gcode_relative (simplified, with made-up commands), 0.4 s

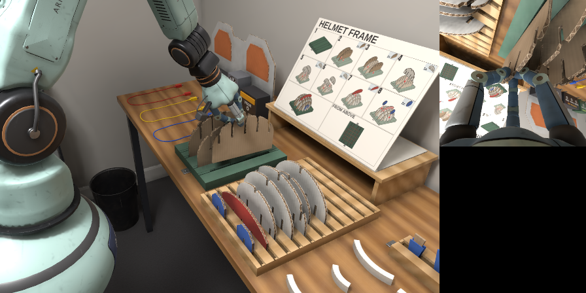R 469 136 139, 49 -2 -87, 2 100 -1, 0, tips 0 -12 146, 5 4 146, -5 4 145. Base. Camera 34 -594 587, 39 75 -53, 88 -47 -1

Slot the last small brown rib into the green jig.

G91 G1 X-2.8 Y3.0 Z-1.2 A-0.1 B0.1 C0.9 S29.3
